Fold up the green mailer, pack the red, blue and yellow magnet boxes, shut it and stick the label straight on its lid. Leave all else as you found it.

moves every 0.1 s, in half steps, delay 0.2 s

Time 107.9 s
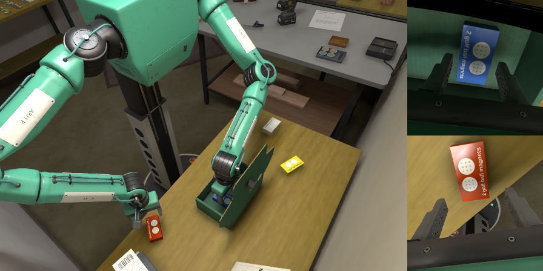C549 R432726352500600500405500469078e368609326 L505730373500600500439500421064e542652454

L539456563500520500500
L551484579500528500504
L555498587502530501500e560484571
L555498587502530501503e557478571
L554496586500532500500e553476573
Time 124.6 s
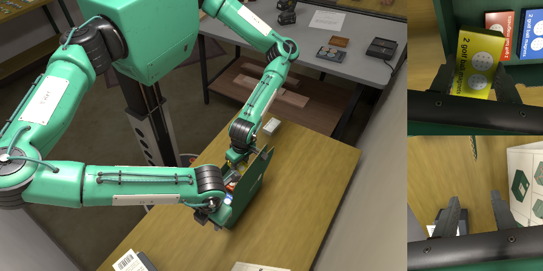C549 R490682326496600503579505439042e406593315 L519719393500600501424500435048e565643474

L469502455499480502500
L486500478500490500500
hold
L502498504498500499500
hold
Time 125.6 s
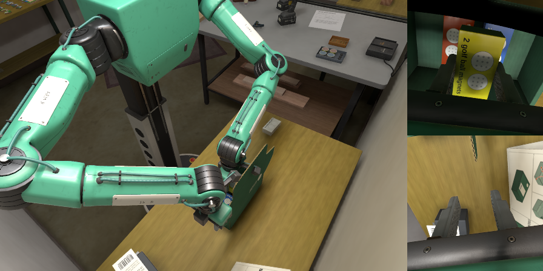C549 R490682326496600503579505439042e406593315 L510723379500600500439500421048e552648460

L500550503
L499528502
L499510502
L499502504500500500510
L499502504499500502508
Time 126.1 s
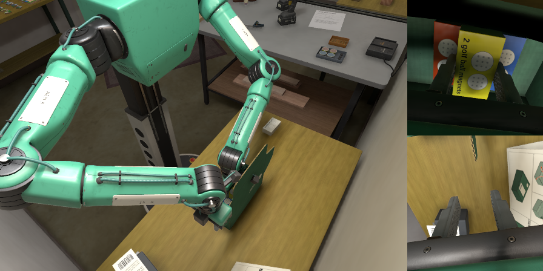C549 R490682326496600503579505439042e406593315 L510735379501600500439500421048e547653460

hold
hold
hold
hold
hold
L499476502e509486491
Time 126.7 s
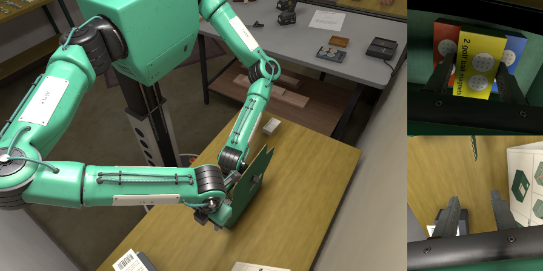C549 R490682326496600503579505439042e406593315 L510736379500600500439500421056e546654461

L499452502
L498426506
L493410512502502501497
L501404526500516500500e540458507
L513410539500532500497e551450518
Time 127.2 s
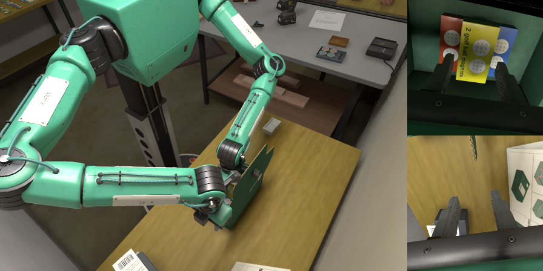C549 R490682326496600503579505439042e406593315 L510723379500600499439500421056e550650461

L531420552500548500500
L544430562500560500495
L549434565500566500500
L549436565503568500497
L552440558503568500500
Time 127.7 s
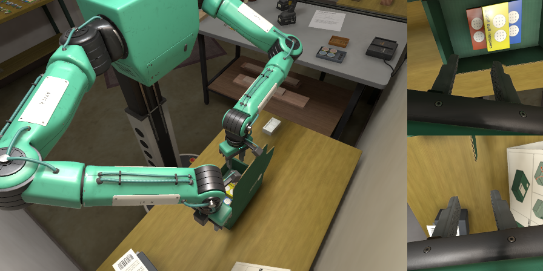C549 R491682326496600503579505439042e406593315 L517701392500600499412499452044e565637468

R499498504 L555446547500570500500e545438547
R506502512 L563458529500570500500
R516508522498500499500 L572472510500568500500
R529514538495500496500 L577488492500568500500
R536518549496500495500 L577496479500564500500
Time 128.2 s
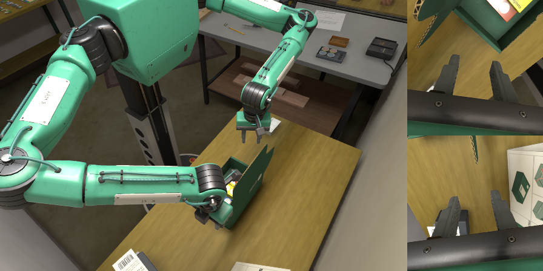C549 R491682328496600503579505439042e407593315 L533687403500600500401500517041e578621482

R531516542496500495500 L564498480500552500500
R519510529 L545498486498538499500
R508502516 L521498495498520499500
L504498501
hold
